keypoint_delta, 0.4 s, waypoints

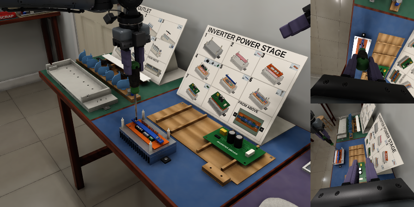R 327 220 718, -46 64 61, 80 0 60, 22. L -66 355 802, 2 100 -1, 78 0 62, 31. Base. Camera 601, 0 51 86, 100 1 0

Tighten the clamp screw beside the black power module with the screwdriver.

R500500500500499500500499500 L504502502496500455495500542 B500500500
